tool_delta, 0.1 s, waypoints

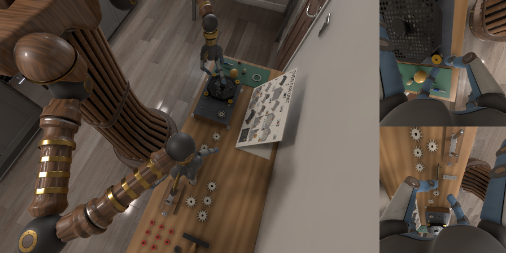R -33 801 170, 0 100 0, -49 0 87, 40, tips 0 -30 179, 144 0 159, 0 30 179, -146 0 157. L 122 957 792, 12 95 -27, -92 0 -39, 25, tips 0 20 176, 146 0 158, 2 -25 179, -145 0 159. Base. Camera 1938, -2 91 41, 100 2 0

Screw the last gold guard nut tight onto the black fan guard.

R501500500501500500499t500500500i502500499m500499499r500500500 L514517504500500501505t500505502i499500500m499500500r498500498 B500500499
